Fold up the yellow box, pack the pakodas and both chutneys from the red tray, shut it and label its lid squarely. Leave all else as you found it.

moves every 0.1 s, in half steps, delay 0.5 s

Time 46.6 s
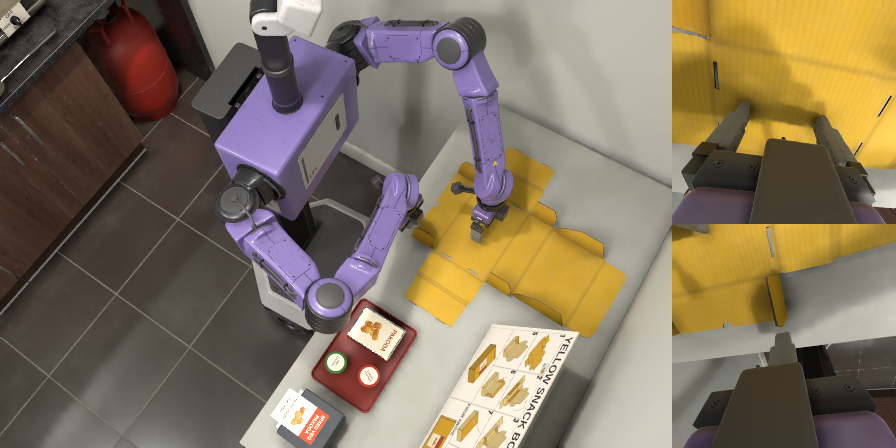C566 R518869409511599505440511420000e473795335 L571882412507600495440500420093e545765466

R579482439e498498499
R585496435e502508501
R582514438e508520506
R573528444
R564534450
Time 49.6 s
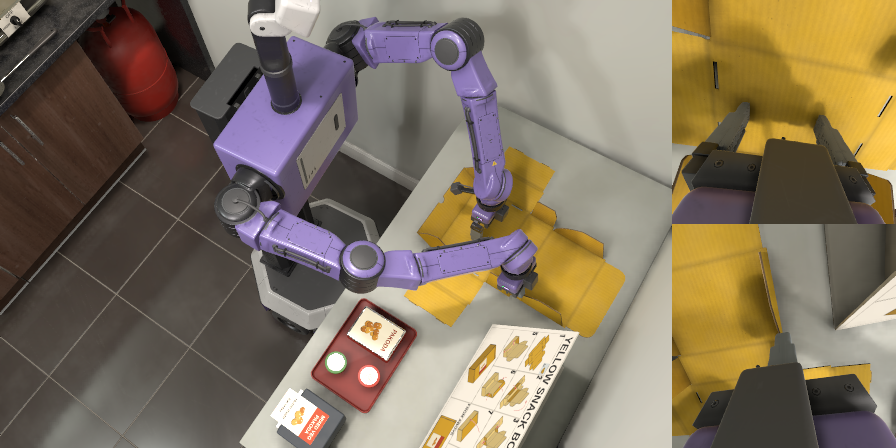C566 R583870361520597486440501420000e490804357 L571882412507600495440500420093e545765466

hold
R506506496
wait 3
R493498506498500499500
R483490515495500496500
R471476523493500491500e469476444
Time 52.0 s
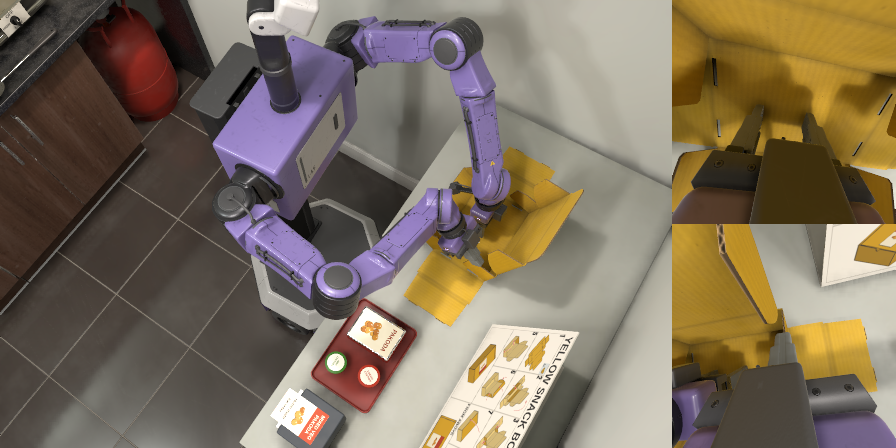C566 R558864379549580464440501420000e478792340 L570880412509599494440500420053e544763467

L496442615489500485500
L509476620489500485500
L517502615489500485500
L517514585492498488500
L512512550
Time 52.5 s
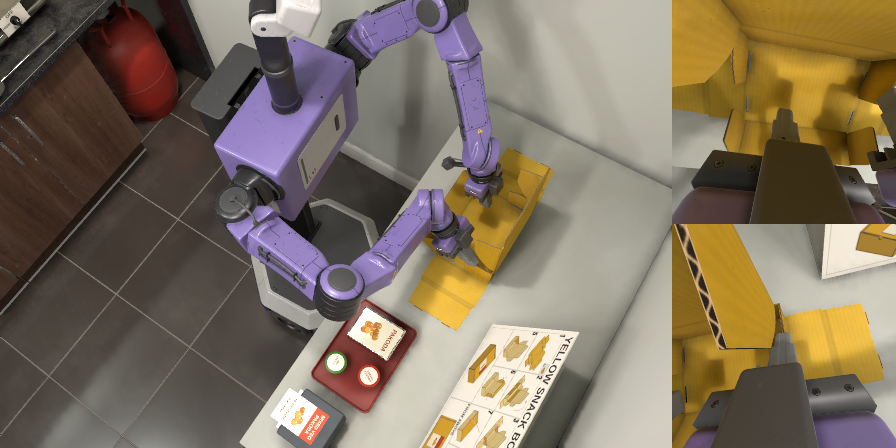C566 R557867380550578463440501420000e479793341 L568859422520597485440500420000e532743480

hold
hold
hold
hold
hold
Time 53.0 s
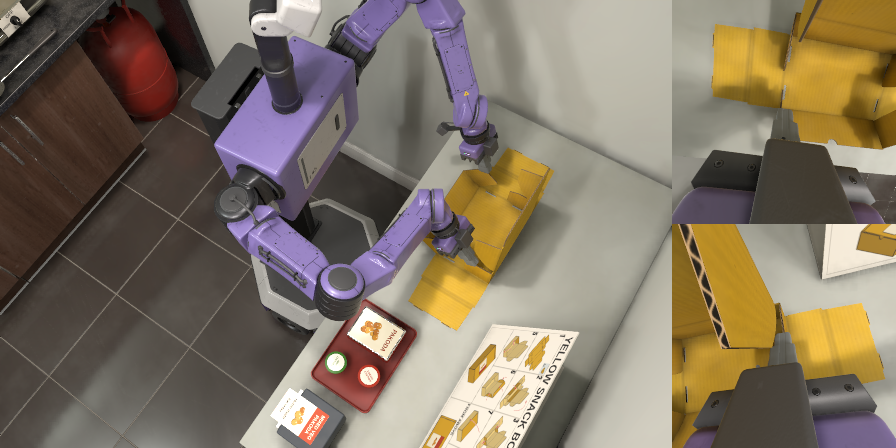C566 R557867380550578463440500420000e479793341 L570857441528594479440500420000e525736488

hold
L501502498
L503502497
hold
L503502499
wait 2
L503510493500498500500
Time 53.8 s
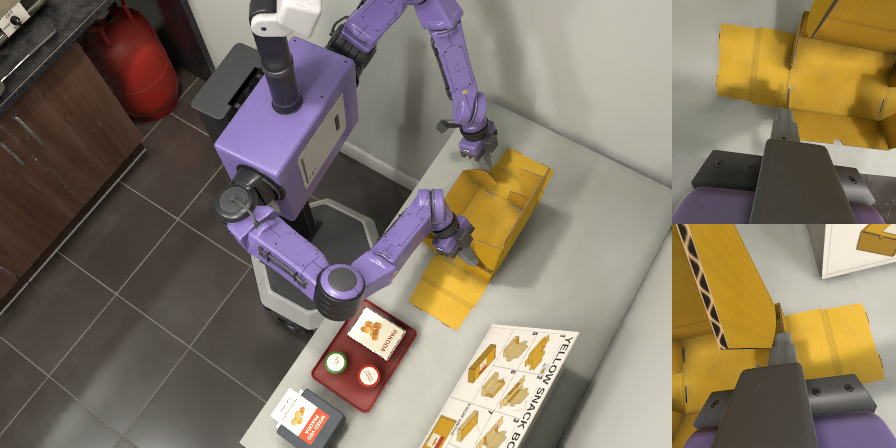C566 R557867380550578463440501420000e479793341 L570858442529593479441500419000e523736487

L508516486502496501500
L519518475503496503500
L532516470506496507500e554532516
L542514467506498511500e572544536
L548518468507500514500
L552526469509500515500
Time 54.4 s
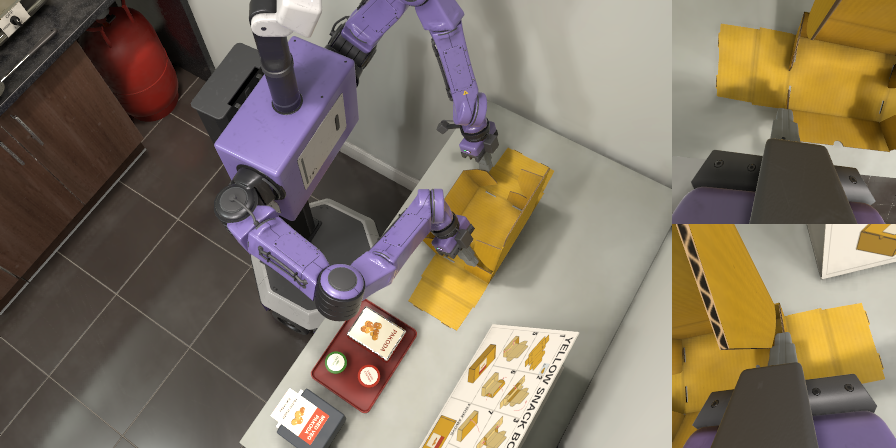C566 R557867380550578463440500420000e479793341 L571858442529593479441500419000e524736486

L550532469509500515500
R503504499 L544536471510500513500
L537538474510500513500
L529536482512500518500
L520532489516500524500
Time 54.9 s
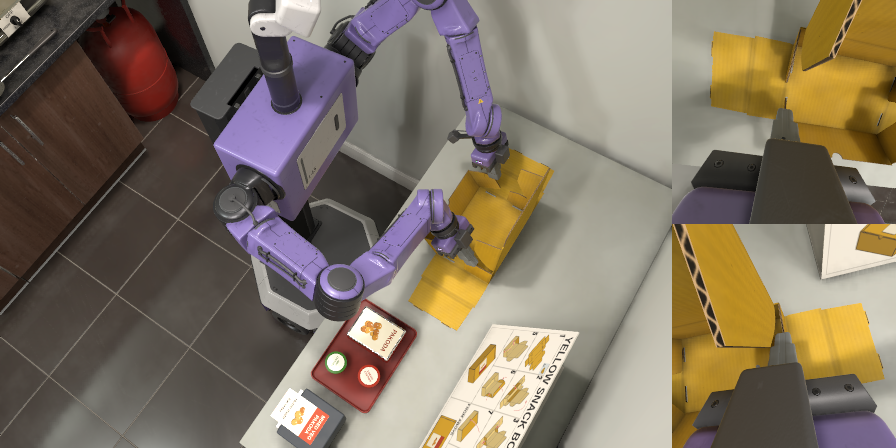C566 R557867380550578463440501420000e479793341 L578861436524596483442500418000e535744489

L513528495519500527500
L507524499520500530500
L503520499516500524500
hold
hold
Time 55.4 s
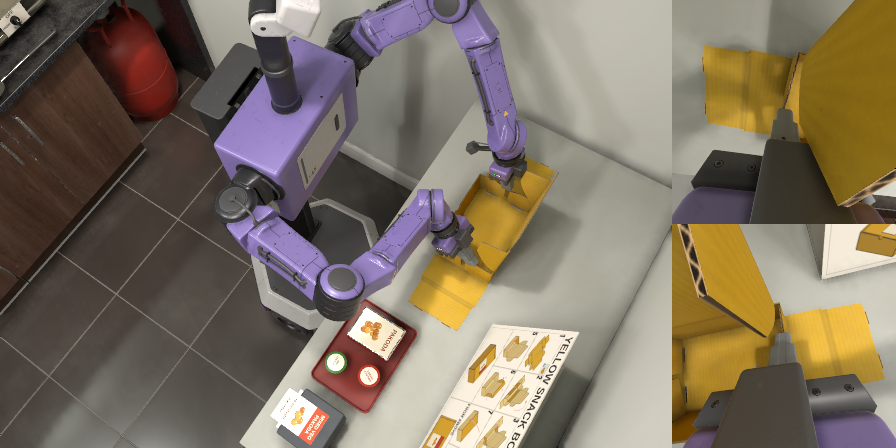C566 R557866380550578463440501420000e479793341 L584866431515598490442500418000e543752488

hold
hold
hold
R484480487503498503500 L501516498
R461456473507498505540 L501518498
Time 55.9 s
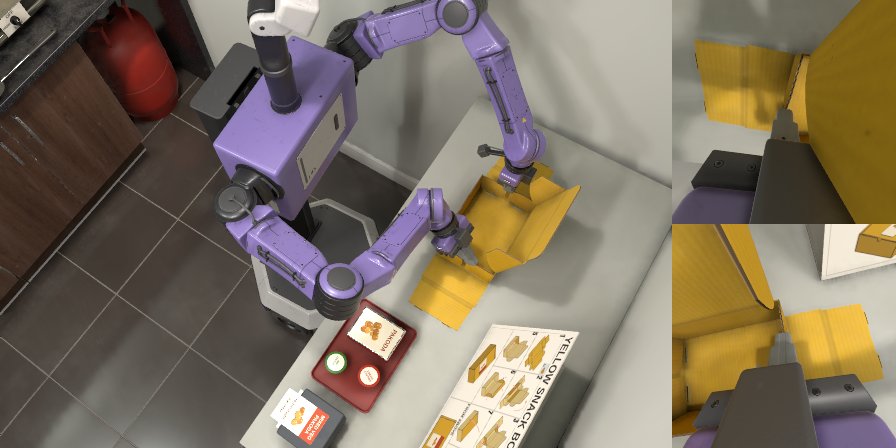C566 R557866380551578463440501420000e479793341 L585868431502600499442500418000e549761486

R441454443507498503540e422468433 L501522498
R427478420509498504532e399488420 L502524501
R422512401509498504500 L502526501
R425538393509498504500 L502528501
R429562399509498504500
R440578410509498504500e397538451
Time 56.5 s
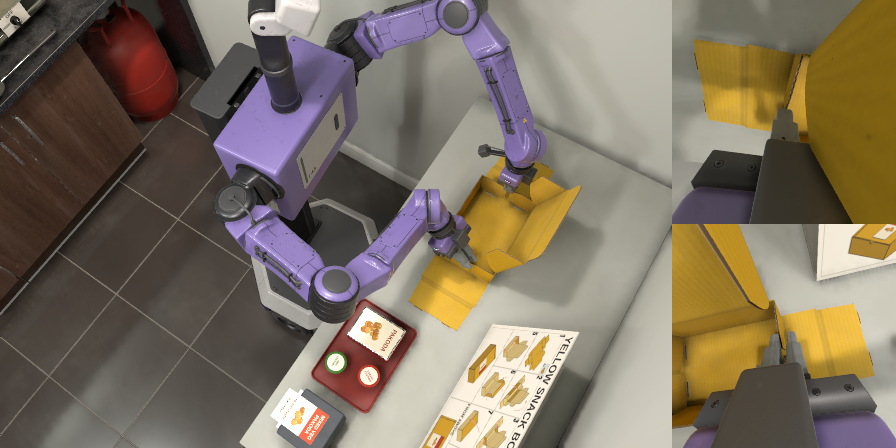C566 R553862378550579464441501419027e477791339 L585868431501600499443500418000e549761486

R456584434509496504500e424546469
R474582457507496503500e452542480
R491572479506498502500
R504560495
R513540510
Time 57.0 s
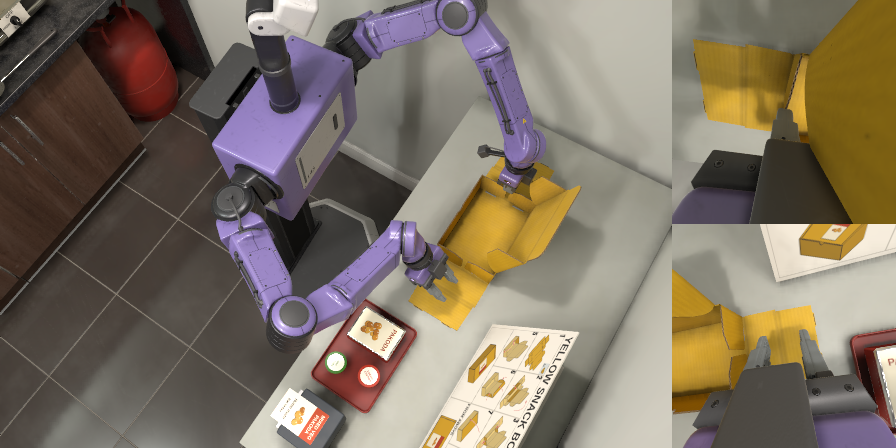C566 R538865361550581470442505419044e456791324 L585868430502600499443500418000e549761485

R520524519
R518510518
R514504512
R512498507
R512488507
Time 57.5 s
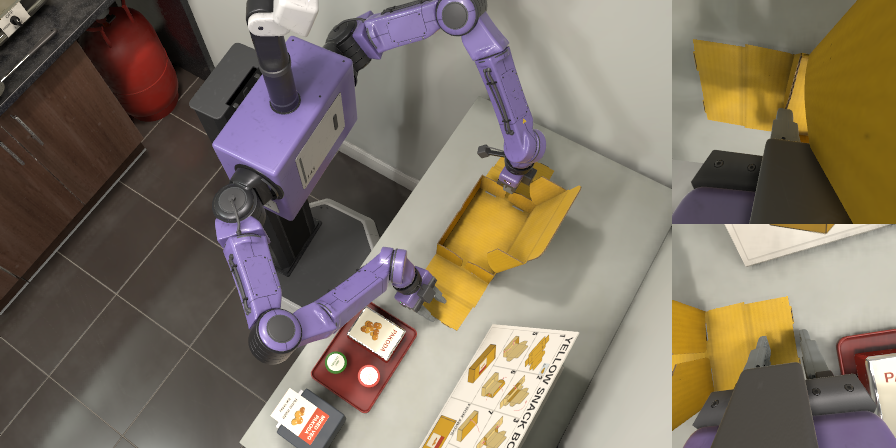C566 R533879354549583474443508418044e447798320 L585868430502600499443500418000e549761485

R513474510
R516460513
R520450519
R520450519
R508464501
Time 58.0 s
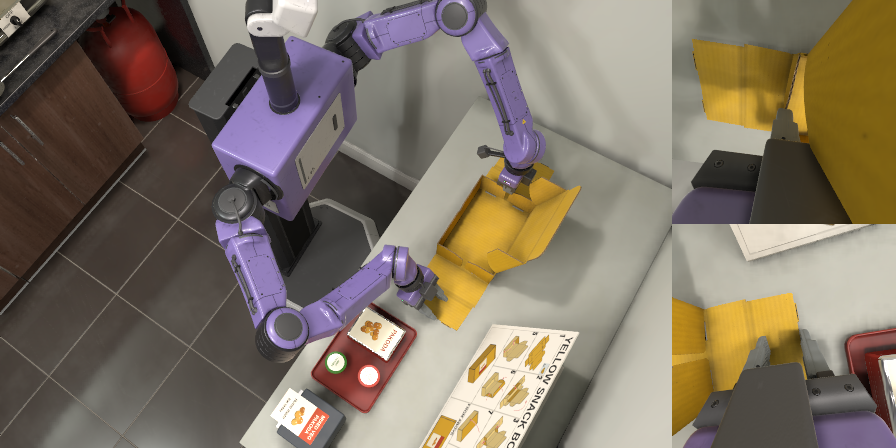C566 R534880356549583473443507418045e450799322 L585868430502600499442500418000e549761485

R493490480
R488532471e464520487 Le507514494
R489564474
R495566485
hold
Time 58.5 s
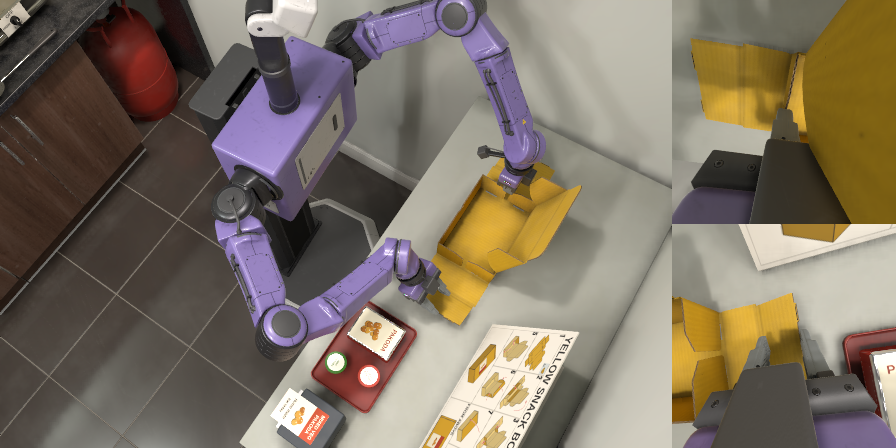C566 R535872358548583474443507418045e451794322 L585868430502600499443500418000e549761485

hold
hold
hold
R505504498
hold
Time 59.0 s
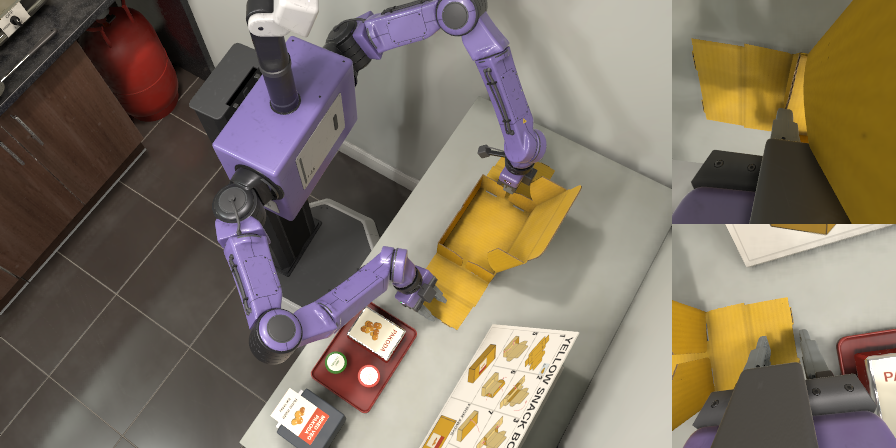C566 R533879354549583474443508418044e447799320 L585868430502600499443500418000e549761486

hold
hold
hold
R507504499
R509502499
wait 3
R508508501 L501530503
R510514506501500503500 L501532503
R515514511 L501534503
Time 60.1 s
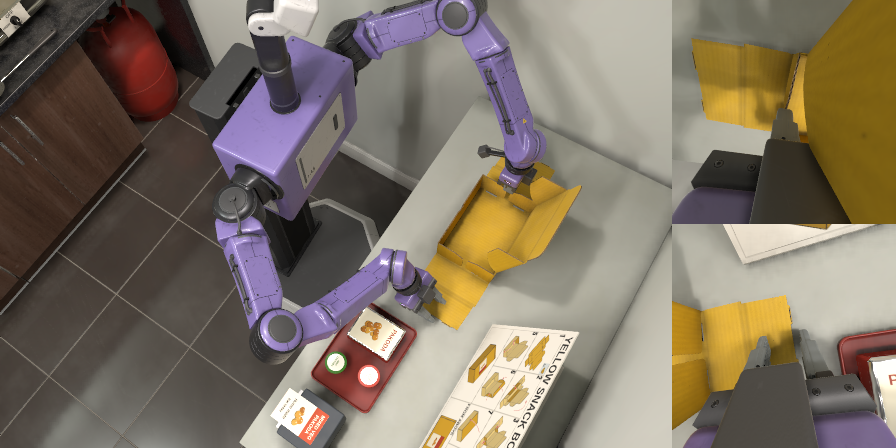C566 R533880354549583474443508418044e447799321 L585868430502600499443500418000e549761485

R517510516 L501536503
R518508514
R518506514
hold
hold
R514506508
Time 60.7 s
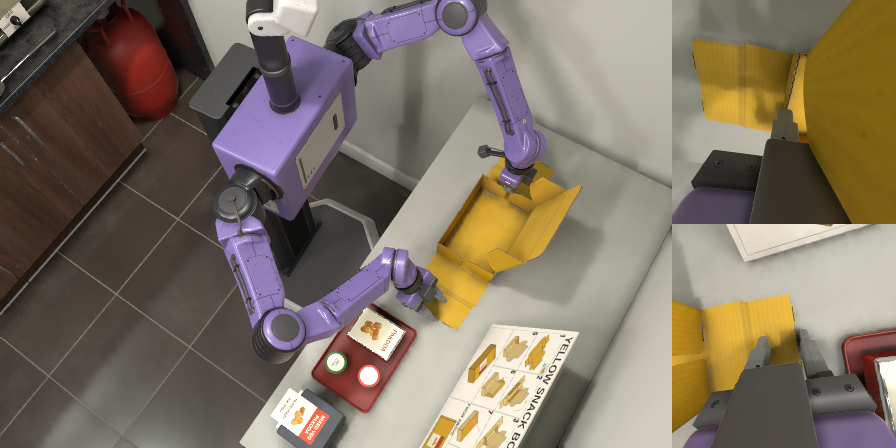C566 R534880355549584474443508418044e449799321 L585868430502600499443500418000e549761485

hold
hold
R514500508503498499500
R513492510
R513484510
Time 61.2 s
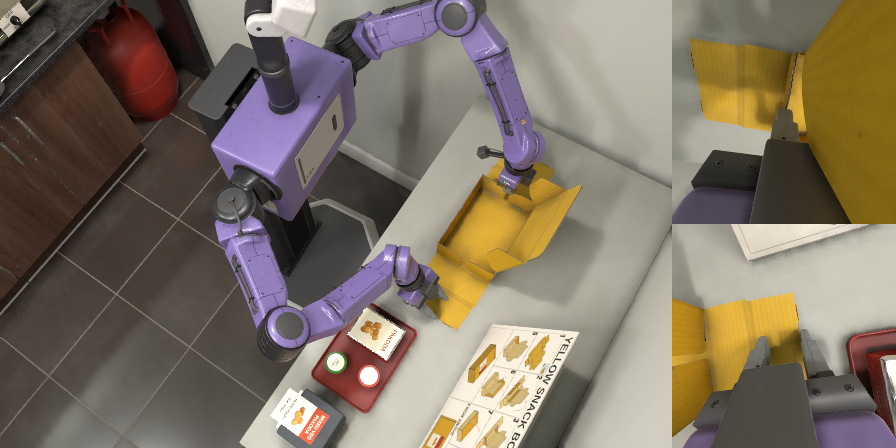C566 R535880356548584473443507418046e452799322 L585868430502600499442500418000e549761485

R515476511
hold
hold
hold
R514500508
hold
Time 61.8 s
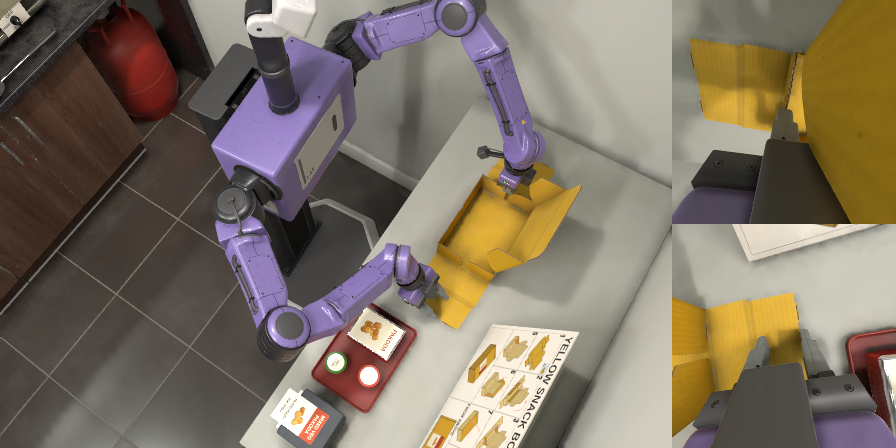C566 R535879356548584473443507418046e452798322 L585868430502600499442500418000e549761485

hold
hold
R515494511
R516484513
R519476517
